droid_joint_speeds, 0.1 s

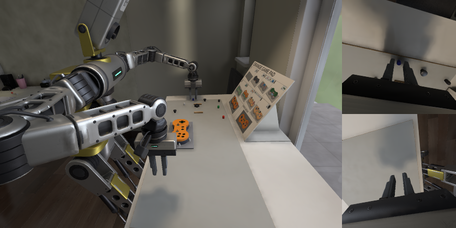R joints 114 84 -121 136 -94 83 -36, 292 -305 82, 0 0 -100, -100 5 0, 20. L joints 95 70 -112 86 -87 73 -77, 442 441 30, 0 0 -100, 100 -5 0, 24. Torso joints 382. Base. Camera 370 -725 470, -7 90 -43, 100 4 -7

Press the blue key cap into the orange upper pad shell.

[0.00, 0.00, 0.00, 0.00, 0.00, 0.00, 0.00, 0.82, 0.00, 0.00, 0.00, 0.00, 0.00, 0.00, 0.00, 1.00, 0.000, 0.000, 0.000, 0.00]
